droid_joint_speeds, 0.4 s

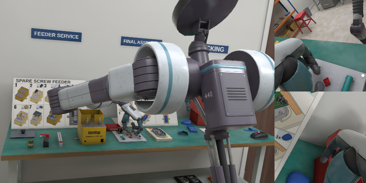R joints 120 54 -105 83 53 -70 67, 868 -479 122, -10 -18 -98, 86 -50 0, 40, tips 21 16 153, 21 100 155, 9 54 93. L joints 93 31 -77 89 106 -82 -80, 650 13 30, 0 0 -100, 68 74 -1, 8, tips 24 -38 133, 26 -78 136, 9 -54 93. Torso joints 436. Base. Camera -741 604 563, 90 -39 -19, -38 -92 9

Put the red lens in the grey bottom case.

[0.00, 0.00, 0.00, 0.00, 0.00, 0.00, 0.00, 0.66, 0.000, 0.000, 0.000, 0.000, 0.000, 0.000, 0.000, 0.000, 0.000, -0.05, 0.03, -0.01, 0.02, -0.03, 0.02, -0.03, 0.94, 0.000, 0.000, 0.000, 0.000, 0.000, 0.000, 0.000, 0.000, 0.000, 0.000, 0.000, 0.000, 0.000]
